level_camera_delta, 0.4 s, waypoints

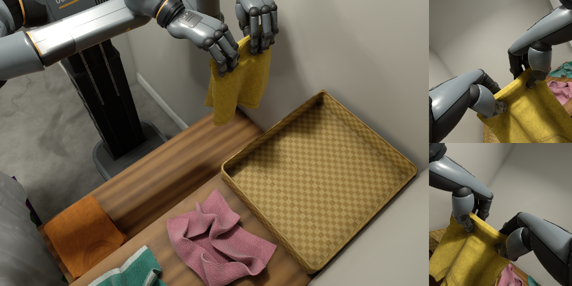R 39 543 505, 48 84 -25, 66 -53 -54, 3, tips 18 41 122, 25 61 125, 6 60 124, -13 54 121. L 102 544 552, 15 84 -53, -40 54 74, 3, tips 16 -35 124, 24 -54 125, 6 -54 126, -13 -49 122. Base. Camera 2010, 2 87 49, 100 -2 0

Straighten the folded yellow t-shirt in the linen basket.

R503502495500500500497t502517493i499484494m500494497r500500499 L504503496500500500497t503473489i499516493m500510496r500501499 B500500500
